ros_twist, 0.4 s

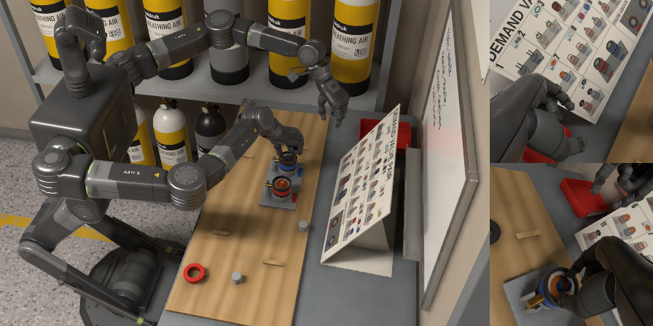R 547 177 919, 0 0 -100, 81 59 0, 12, tips 14 28 125, 15 67 126, 7 43 72, -10 41 64, -21 39 58. L 662 280 986, 0 0 -100, -82 58 0, 24, tips 15 -20 124, 15 -75 126, 6 -43 74, -10 -40 66, -21 -39 59. Base. Camera 735 -979 2049, -19 68 -70, 97 23 -5

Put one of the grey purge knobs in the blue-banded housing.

right_twist: {linear: {x: 0.000, y: -0.002, z: 0.015}, angular: {x: 0.00, y: 0.00, z: 0.00}}
right_gripper: {position: 0.015}
right_thumb: {thumb_x: 0.000, thumb_y: 0.000, thumb_z: 0.000}
right_index: {index_x: 0.002, index_y: -0.002, index_z: 0.000}
right_middle: {middle_x: -0.002, middle_y: 0.000, middle_z: 0.004}
right_ring: {ring_x: 0.000, ring_y: 0.000, ring_z: 0.002}
right_little: {little_x: 0.000, little_y: 0.000, little_z: 0.000}
left_twist: {linear: {x: -0.002, y: -0.016, z: 0.009}, angular: {x: 0.00, y: 0.00, z: -0.02}}
left_gripper: {position: 0.024}
left_thumb: {thumb_x: 0.000, thumb_y: 0.000, thumb_z: 0.000}
left_index: {index_x: 0.000, index_y: 0.000, index_z: 0.000}
left_middle: {middle_x: 0.000, middle_y: 0.000, middle_z: 0.000}
left_ring: {ring_x: 0.000, ring_y: 0.000, ring_z: 0.000}
left_little: {little_x: 0.000, little_y: 0.000, little_z: 0.000}
cmd_vel: {linear: {x: 0.000, y: 0.000}, angular: {z: 0.000}}
